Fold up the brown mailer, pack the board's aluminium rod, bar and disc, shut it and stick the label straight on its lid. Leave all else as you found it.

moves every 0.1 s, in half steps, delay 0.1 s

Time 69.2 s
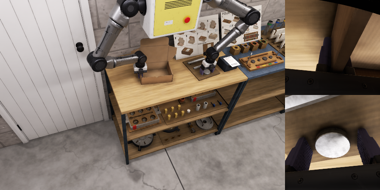C549 R630787557499600500594501533081e679677574 L501785542500600500599500514009e434714500

hold
R500500500500500500460
R500500500500500500460
R500500500500500500460
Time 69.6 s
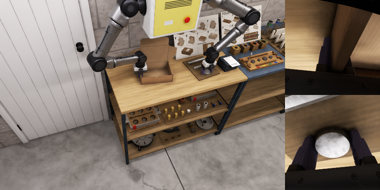C549 R630787557499600500594501533056e679677574 L501785542500600500599500514009e434714500

R500500500500500500490
R500496500500500500490
R500472500500500500490
R500446500
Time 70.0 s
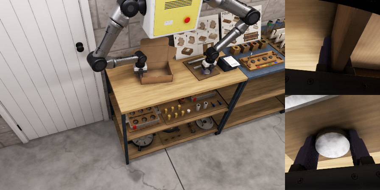C549 R630787557499600500594501533055e679677574 L501785542500600500599500514009e434714500

R502430500
R500430500
R500456500
R500484500
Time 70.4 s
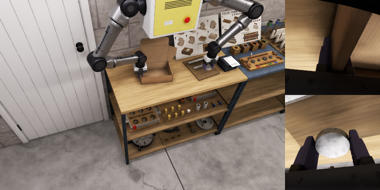C549 R630773557500600500594501533055e682667578 L501785542500600500599500514009e434714500

hold
hold
hold
hold
R467490496500502500500
